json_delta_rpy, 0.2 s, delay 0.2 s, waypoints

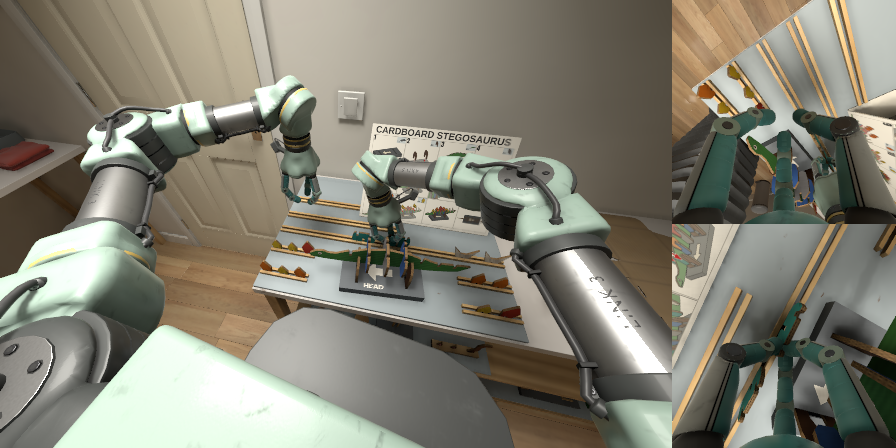R 543 21 62, 6 -34 -94, -99 -16 0, 1, tips 0 -10 145, 4 5 143, -6 5 143. L 505 272 177, 0 0 -100, 99 15 0, 24, tips 0 20 147, 17 -10 146, -17 -10 147. Base. Camera 101 30 586, 62 23 -75, 35 -94 0

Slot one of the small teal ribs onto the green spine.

{"right": {"position": {"x": -2.6, "y": -2.7, "z": 55.8}, "rotation": {"roll": 0.0, "pitch": 0.0, "yaw": 13.6}, "grip": 0.12, "thumb": {"thumb_x": 0.0, "thumb_y": 19.6, "thumb_z": -12.1}, "index": {"index_x": -19.0, "index_y": -13.7, "index_z": -16.0}, "middle": {"middle_x": 21.1, "middle_y": -13.9, "middle_z": -17.0}}, "left": {"position": {"x": -0.1, "y": 0.0, "z": 0.1}, "grip": 0.16, "thumb": {"thumb_x": 0.0, "thumb_y": 0.0, "thumb_z": -0.9}, "index": {"index_x": -0.1, "index_y": 0.1, "index_z": -0.5}, "middle": {"middle_x": 0.9, "middle_y": -0.3, "middle_z": -0.9}}, "base": {"forward": 0.2, "left": 0.6, "turn_left": 0.0}}
